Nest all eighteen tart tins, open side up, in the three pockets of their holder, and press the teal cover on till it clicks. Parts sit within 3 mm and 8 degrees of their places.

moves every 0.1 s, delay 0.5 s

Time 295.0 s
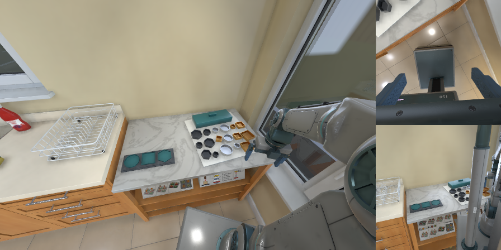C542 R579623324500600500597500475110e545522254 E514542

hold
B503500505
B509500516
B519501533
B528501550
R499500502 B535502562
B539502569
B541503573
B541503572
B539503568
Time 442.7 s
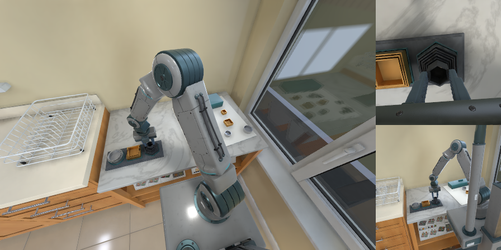C551 R443666346500600501597500526035e494539320 E485551

hold
R500500500499500500510
R500500500499500500508
hold
hold
hold
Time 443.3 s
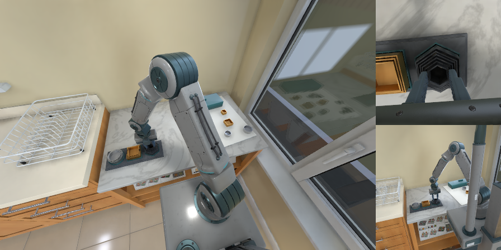C551 R442671346500600501597500526035e491541322 E485551

hold
hold
hold
R503490500500500500528
R508481502
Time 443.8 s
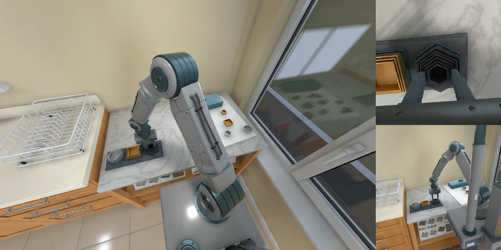C551 R442671346500600500597500526043e491542323 E485551

R525481506
R542488510
R552494512
R555497513
R555499513e532491499
R555499513e532493499
R556500513e530494498
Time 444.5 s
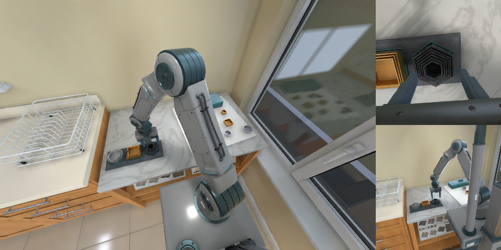C551 R447665347500600501597500526071e496538320 E485551

R555500513e528495498
R555500513e527496498
R555500513e527498498
R555500513500500499500e527499498
R555500513
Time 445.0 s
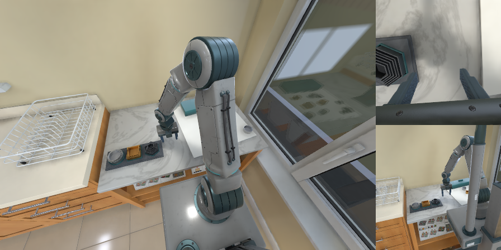C551 R475663354500600500597500526071e513532319 E485551

R555500513
R555500513
R555500513
R555500513
R555499513
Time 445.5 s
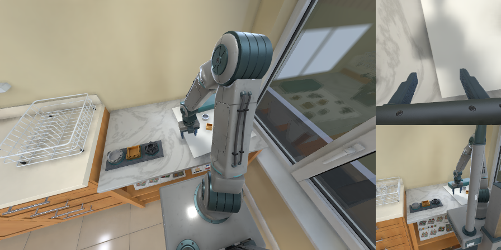C551 R504663360500600500597500526071e528530318 E485551

R555500512
R555500513
R555500513e530510501
R555499513
R555499513
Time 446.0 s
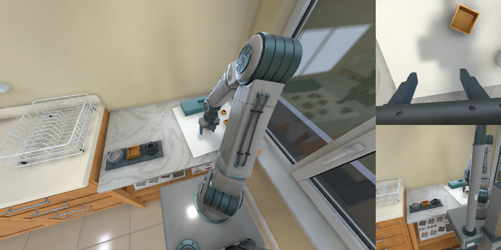C551 R533663367500600501597500526071e542532317 E485551

R555500513
R555501513
R555501513
R554503513
R553508512
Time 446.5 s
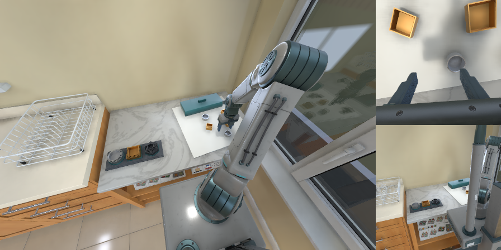C551 R561663374500600501597500526071e557536318 E485551

R549513511e528525507
R535517508500500499500e523523508
R520518505
R508512503
hold
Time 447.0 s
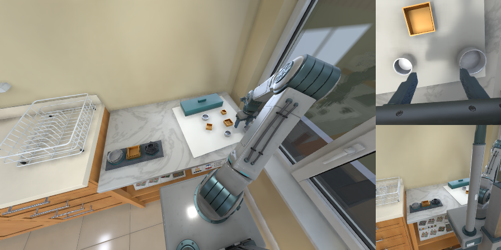C551 R590664381500600501596500526071e571544319 E485551

R500500499500500500500
hold
R499501500
R500506501
R499511501
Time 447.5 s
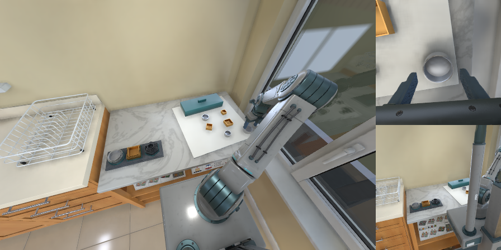C551 R606672385500600500596499526071e581554323 E485551

R499513500
R499512500
R500507500
hold
R500500500
